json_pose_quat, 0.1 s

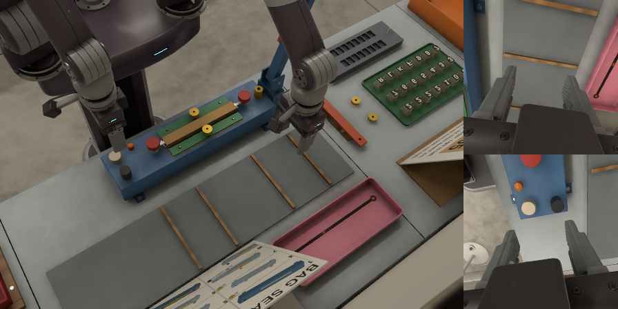R 325 -141 195, 0 0 -100, 100 0 0, 60. L 527 200 164, 0 0 -100, 100 0 0, 61. Base. Camera 868 -244 973, -40 32 -86, 56 83 5
{"right": {"position": [0.325, -0.141, 0.195], "rotation": [0.001, -0.706, -0.708, 0.002], "gripper": 0.060}, "left": {"position": [0.527, 0.200, 0.164], "rotation": [0.002, -0.706, -0.708, 0.002], "gripper": 0.061}, "base": [0.000, 0.000, 0.000]}

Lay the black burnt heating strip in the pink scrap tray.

{"done": true}
